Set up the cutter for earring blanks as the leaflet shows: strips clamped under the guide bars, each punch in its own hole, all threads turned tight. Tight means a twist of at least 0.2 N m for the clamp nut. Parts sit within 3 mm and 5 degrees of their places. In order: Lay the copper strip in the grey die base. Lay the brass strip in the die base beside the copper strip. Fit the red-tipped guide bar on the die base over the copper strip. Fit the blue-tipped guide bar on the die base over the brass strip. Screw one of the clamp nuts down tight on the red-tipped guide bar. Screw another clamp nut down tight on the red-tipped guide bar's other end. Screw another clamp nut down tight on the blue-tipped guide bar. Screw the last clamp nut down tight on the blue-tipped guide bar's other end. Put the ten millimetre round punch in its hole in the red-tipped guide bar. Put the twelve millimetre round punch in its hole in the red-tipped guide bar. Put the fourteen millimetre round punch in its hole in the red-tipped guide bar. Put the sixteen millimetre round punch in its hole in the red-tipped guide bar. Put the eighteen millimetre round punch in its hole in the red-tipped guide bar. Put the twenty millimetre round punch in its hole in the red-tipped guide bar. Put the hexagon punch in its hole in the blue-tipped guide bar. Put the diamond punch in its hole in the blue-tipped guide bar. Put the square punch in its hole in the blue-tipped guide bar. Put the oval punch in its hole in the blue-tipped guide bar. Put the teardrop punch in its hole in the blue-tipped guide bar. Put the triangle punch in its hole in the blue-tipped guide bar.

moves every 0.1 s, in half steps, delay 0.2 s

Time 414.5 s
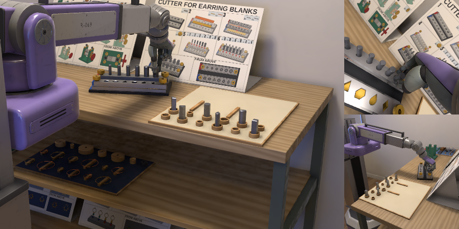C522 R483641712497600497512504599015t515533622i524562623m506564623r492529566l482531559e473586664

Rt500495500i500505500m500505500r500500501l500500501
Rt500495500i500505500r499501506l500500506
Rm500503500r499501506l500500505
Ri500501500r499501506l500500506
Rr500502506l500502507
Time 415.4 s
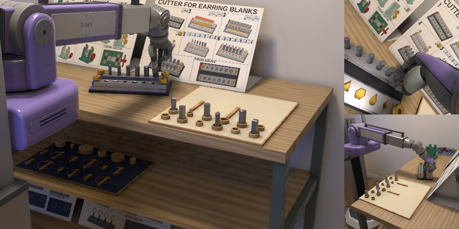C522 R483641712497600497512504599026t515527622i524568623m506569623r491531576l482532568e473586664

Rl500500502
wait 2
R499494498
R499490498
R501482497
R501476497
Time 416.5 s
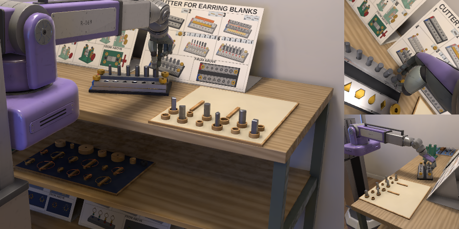C522 R483636712497600497512504599026t515527622i524568623m507569623r491531578l482532571e473583664

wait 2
Rt500499500i499502500m500499499
Rt500491501i499511500m499492496
Rt500478502i497523499m498482487
Rt500469500i496530496m499476477
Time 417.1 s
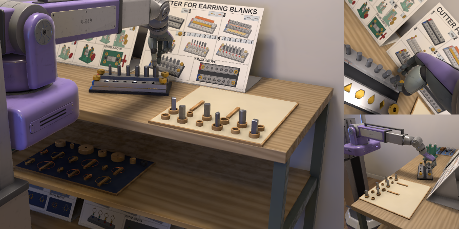C522 R483634712497600497512504599027t515526622i524569623m507568623r491531578l482532571e473580664

Rt500472498i495524495m500479475
Ri494514496m501487481
Rm501494490
Rm501497493
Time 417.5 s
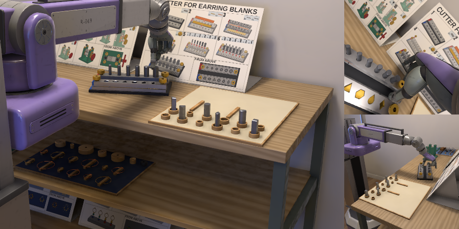C522 R483634712497600497512504599061t515494623i519601619m505541598r491531578l482532571e473580664

Rm500498494
R501498497t500504500i500497501m500499496
R502498495t500508500i500493502
R506498487500498500500t500511500i500491503
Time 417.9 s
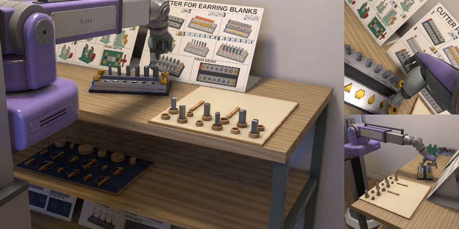C522 R483634712497600497512504599065t515490622i515604618m506537588r491531578l482532571e473580664

R512498476500496500500t500511500i500492502
R521498460502494499500t500511500i500494501
R530498444502494499500t500511500i500494501
R536498426502492499500t500509500i500495501
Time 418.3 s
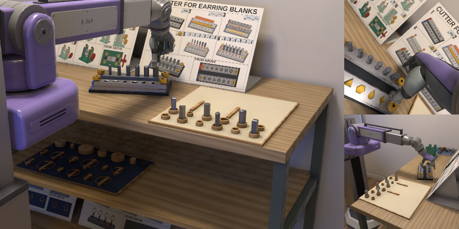C522 R485634709497600497510504599047t515503622i515594621m506537587r491531578l482532571e474580662

R543500415500490500500t500507500i500493501
R546500408500488500500t500505500i500491501
R549500404500488500500t500504500i499490501
R551502404499488498500t500504500i499490500
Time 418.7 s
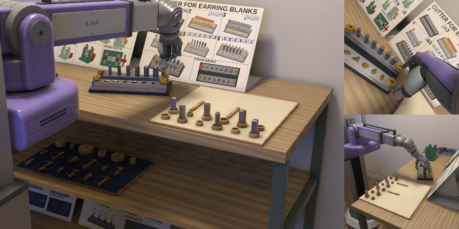C522 R493634694498600498504502600033t515514622i515586622m506537587r491531578l482532571e480581649

R549502404499488498500t500504500i500492500
R549502404500488500500t500505500i500492500
R549502404500488500500t500506500i500496500
R551502404500488500500t500506500i500496500
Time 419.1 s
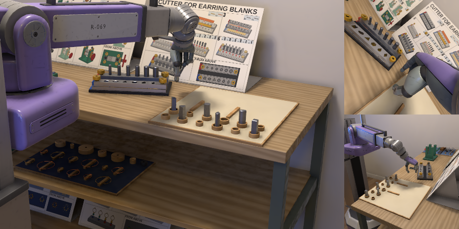C522 R502635675499600498496502600021t515519622i515575623m506537587r491531578l482532571e489581633

R549502404499486498500t501501499i501493499m500499499r500500499l501500499
R549502404499486498500t500499500i500499500m500499500r500500499l501500500
R549502404500488500500t500499500m500500501r499500500
R547504410500490500500t500505499i500498500m500500499r500500499l501500500
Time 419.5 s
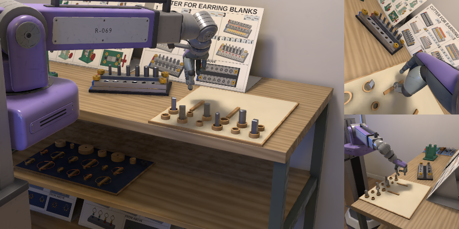C522 R512635656500600499487501599013t515524622i516568623m506536586r491531578l482532570e499582616

R542504420500490500500t500501500i500501500m500501500r500500501l500501501
R534502436499492498500t500502500i500499500r500500499
R527502451499494498500i500502500r500500499
R517500470498496501500r500500499
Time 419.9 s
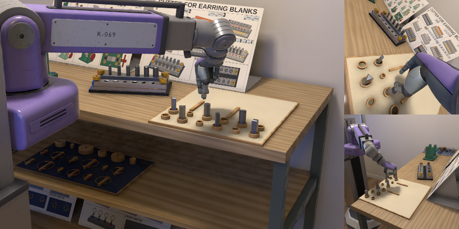C522 R521636638500600501479499598012t515525621i515568623m506536586r491531578l482532570e508583602

R509500484
hold
hold
hold
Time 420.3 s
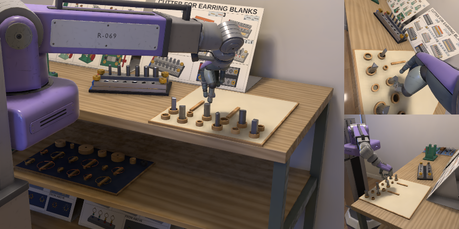C522 R524636633500600500477500597012t515526622i515569623m506537587r491532578l481532571e512583596

hold
hold
R500500500
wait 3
R498506501
R497512499
R499522498499498498500
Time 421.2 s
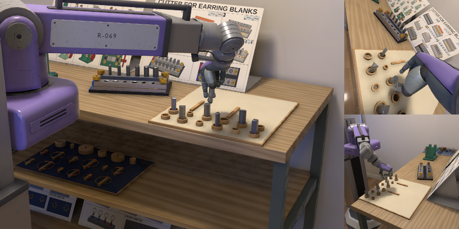C522 R524637633500600500477500597012t515526622i515569623m506537587r491532578l481532571e512583596

R499526498
R500528500
R500524500
R500516500
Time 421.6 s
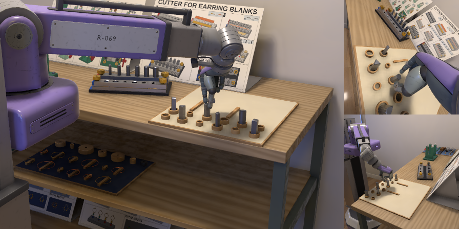C522 R524641633500600500476500597012t515526622i515569623m506537587r491532578l481532571e512586597

R499510498
hold
hold
hold
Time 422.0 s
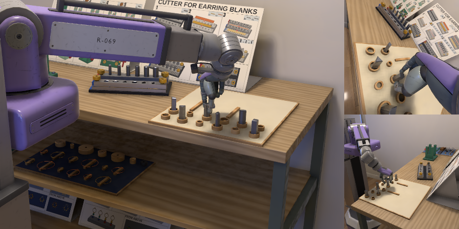C522 R524645633500600500476500597012t515526622i515569623m506537587r491532578l481532571e512590597

Rt500503500i500499500
Rt500504500i500498500
Rt500504500
Rt500504500i500498500
Rt500503500i500497500
Rt500503500
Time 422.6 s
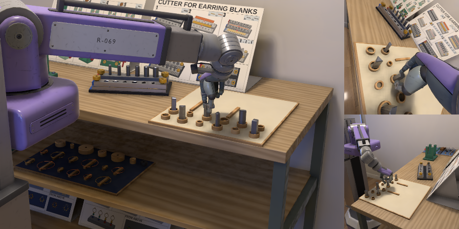C522 R524645633500600500476501597007t515530622i516568623m506537587r491532578l481532571e512590597

Rt499503500i500497499
Rt499503500i500496499
Rt500503500i500498500
Rt500499500i499505501
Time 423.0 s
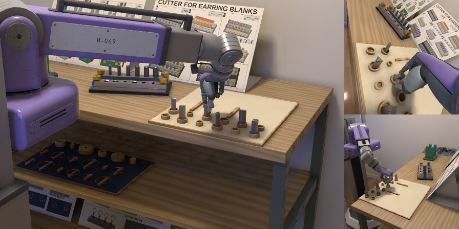C522 R524645633500600500476501597002t515533622i516564622m506537587r491532578l481532571e512590597

Rt501504498i500501500m500499498r500499498l501500499
Rt501506497i501497499m500498496r500499496l502499496
Rt501508498i501493499m500498496
Rm500498496r500499496l502499496
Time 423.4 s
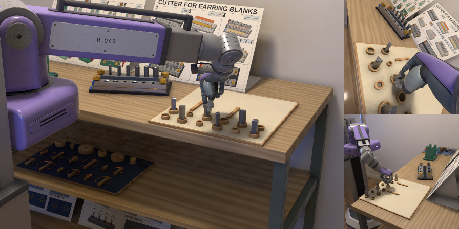C522 R524645633500600500476501597001t515535621i515566623m506536586r491531577l482532570e512590597

Rm500498496r500499496l501499496
R500496500m500499496r500499496l501499496
R500492500i501494499m501499496r500499496l501500496
R498488501t500507498m501499496r500499496
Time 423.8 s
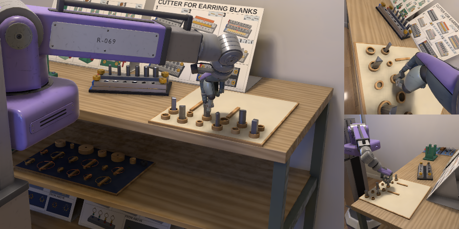C522 R524645633500600500476501597000t515537621i515565623m506534581r492530573l483531564e512590597

R497482499m500499496r500499496l501500498
R499474498m500499496r500499496l500500498
R500466500
R500464500
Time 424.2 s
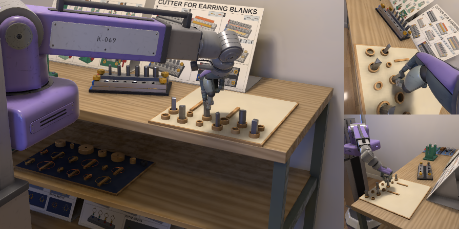C522 R524642633500600500476501597000t515537621i516565623m507533576r492529569l483531560e512588597

R499468498
R499476498t501507498m500500499r500501498
R500486500
R500492500
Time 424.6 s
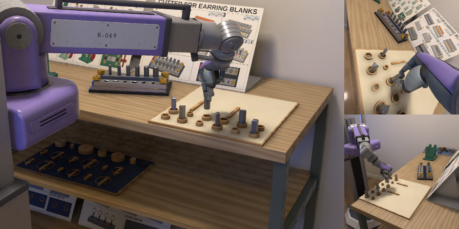C522 R524636633501600500476501597000t515537621i516565623m507532574r492528567l483531559e512583597

hold
hold
hold
R495498504
R489498511500502500500
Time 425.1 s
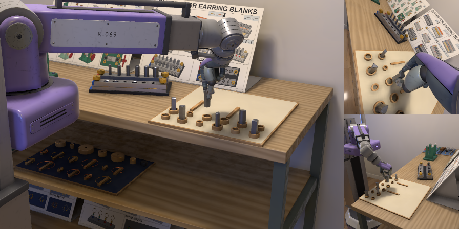C522 R524634633500600500476501597000t515537622i516565623m507532573r492529566l483531559e512581597

R472498528500506500500
R456498547501508502500
R434498570501510502500
R420498584502512499500
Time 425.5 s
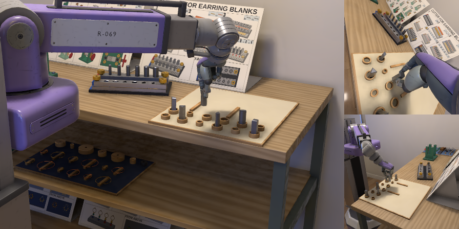C522 R521634637500600499479501598000t515537622i516565623m507532573r492529566l483531559e509581599

R411498593502514499500
R408498595501516502500
R408498597501516502500
R408498597503516501500
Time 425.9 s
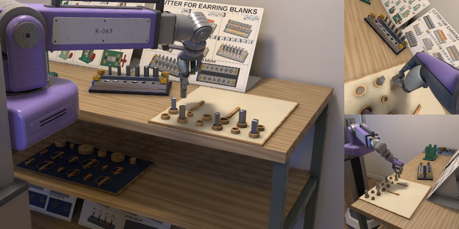C522 R505634654500600499487501599000t515537622i516565623m507532573r492529566l483531559e494581610

R408498597503514501500
R406500597503514501500
R409500594501514502500
R412498591501516502500
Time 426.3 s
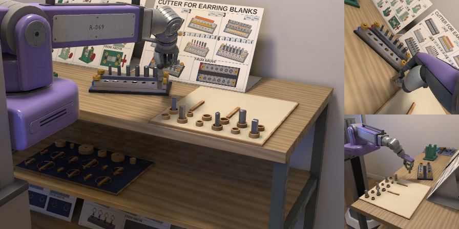C522 R486635674499600499498501600000t515537622i516565623m507532573r492529566l483531559e477581625

R423498580503514501500t502507498r500500498
R439498564502510499500
R462498540502506499500
R482498520
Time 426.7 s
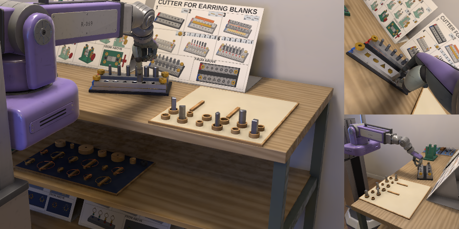C522 R470635691499600499508501600000t516537622i516565623m507532573r492529566l483531559e462581640

hold
hold
R499496498501500502500
hold
R501498497
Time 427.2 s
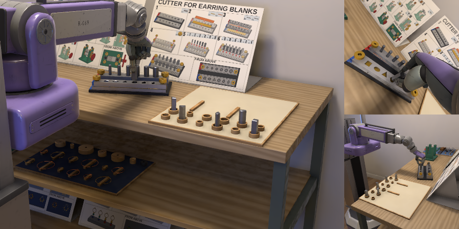C522 R466635695499600499510501600000t516537622i516565623m507532573r492529566l483531558e457581645

R501500497499500498500
R502500499497498497500
R501500502495496498500
R501504502495496498500
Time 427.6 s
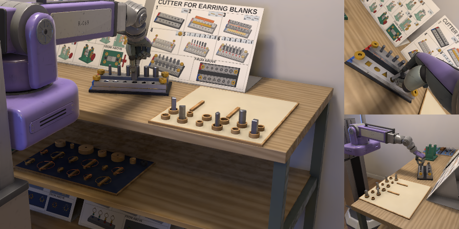C522 R466635695499600499510501600000t516537622i516565623m507532573r492529566l483531558e457581645

R500508500497498497500
R501508497497496499500
R501506497500494500500
R502504499500490500500
